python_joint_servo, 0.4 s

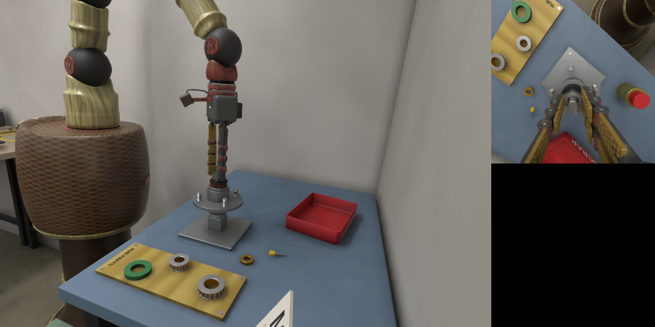R joints 33 12 33 95 0 39 -52, 479 -291 170, 0 0 -100, -33 95 0, 28. Torso joints 288. Base. Camera 522 -939 378, 3 96 -28, 100 -2 6
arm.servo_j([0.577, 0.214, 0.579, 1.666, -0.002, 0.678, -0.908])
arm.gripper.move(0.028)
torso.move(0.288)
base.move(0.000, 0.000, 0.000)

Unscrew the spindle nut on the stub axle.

arm.servo_j([0.577, 0.210, 0.577, 1.667, 0.000, 0.682, -1.863])
arm.gripper.move(0.000)
